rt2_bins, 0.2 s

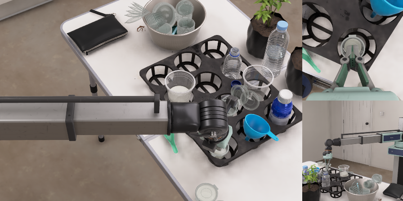R 847 -408 55, 30 16 -94, 48 -88 0, 0. Camera 303 -958 1173, 33 54 -77, 85 -53 -1

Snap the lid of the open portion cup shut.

0 128 128 131 128 128 128 255
